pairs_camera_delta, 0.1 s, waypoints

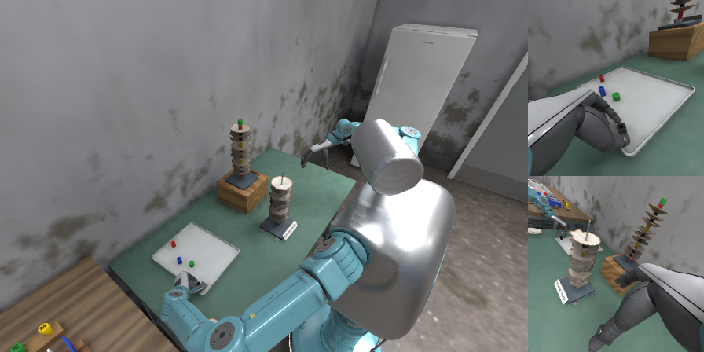R 247 -44 1153, -8 94 34, -99 -12 9, 96, tips 15 -13 123, 24 106 124, 7 106 125. L -256 415 921, 34 49 80, 66 48 -58, 14, tips 15 -26 124, 16 -67 126, 6 -43 75. Base. Camera 930, 4 -79 -61

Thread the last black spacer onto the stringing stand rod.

R: position x=-1 y=+1 z=+0 rotation rx=-0.1 ry=-0.1 rz=-0.3 thumb thumb_x=+0 thumb_y=+0 thumb_z=+0 index index_x=+0 index_y=+0 index_z=+0 middle middle_x=+0 middle_y=+0 middle_z=+0 | L: position x=+1 y=+1 z=+2 rotation rx=+0.1 ry=-0.1 rz=+0.3 grip=-10 thumb thumb_x=+0 thumb_y=-8 thumb_z=+0 index index_x=+0 index_y=+8 index_z=+0 middle middle_x=+0 middle_y=+0 middle_z=+0 | base forward=+0 left=+0 turn_left=+0.0
